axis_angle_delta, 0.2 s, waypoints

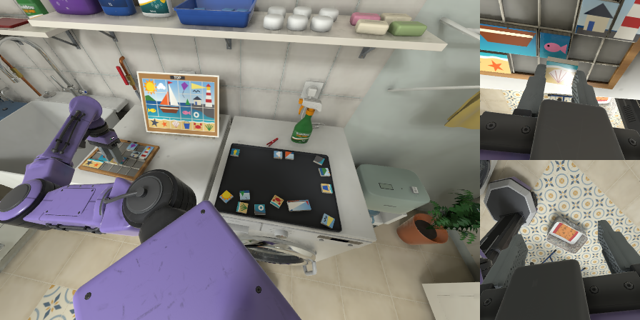R 258 -561 464, 0 0 -100, 0 -100 0, 94. L -26 718 64, -16 -13 -98, 57 -82 1, 36. Base. Head 50 52. Camera 98 58 608, 39 47 -79, 77 -64 0

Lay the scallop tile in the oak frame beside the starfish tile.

right position: 0.0 0.0 0.0; rotation: -0.93 -0.36 0.09 0.1
left position: -4.5 2.5 -1.2; rotation: 0.26 0.34 0.91 2.6; gripper: 2.7
base: 0.0 0.0 0.0
head: -0.1 0.0
